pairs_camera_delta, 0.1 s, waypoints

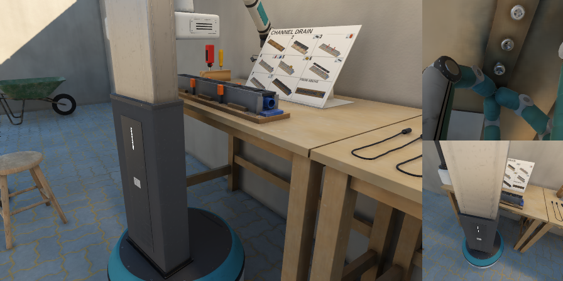R 306 -337 1585, 1 94 34, 98 6 -20, 5, tips 0 -10 132, 103 -33 138, 7 8 133, -7 9 132, -103 -34 138. Base. Camera 1100, -1 -94 -34

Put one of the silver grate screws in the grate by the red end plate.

position x=+0 y=+1 z=+0 rotation rx=-0.2 ry=+0.6 rz=+0.1 grip=-5 thumb thumb_x=+0 thumb_y=+5 thumb_z=-4 index index_x=-4 index_y=+1 index_z=+2 middle middle_x=-3 middle_y=-4 middle_z=-4 ring ring_x=+4 ring_y=-4 ring_z=-4 little little_x=+4 little_y=+1 little_z=+2 | base forward=+0 left=+1 turn_left=+0.0
